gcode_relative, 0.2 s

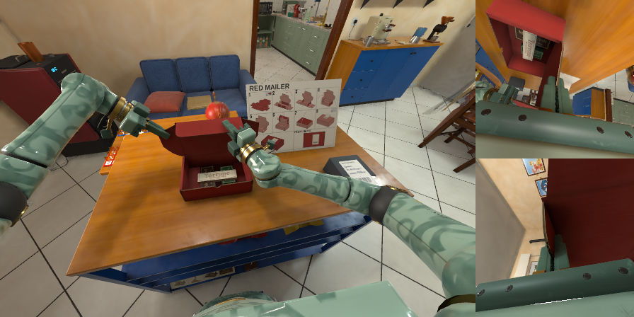R 578 -41 224, 89 44 13, 14 2 -99, 2. L 601 166 193, 7 -65 -76, 99 14 -3, 2. Base. Head -9 47. Camera 138 -12 532, 68 -10 -73, -15 -99 0

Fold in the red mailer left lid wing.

T1 G91 G1 X1.0 Y-0.2 Z-6.3 A-0.2 B-11.2 C-0.2 S0.5
T2 G91 G1 X0.0 Y0.0 Z0.0 A0.0 B0.0 C0.0 S0.0
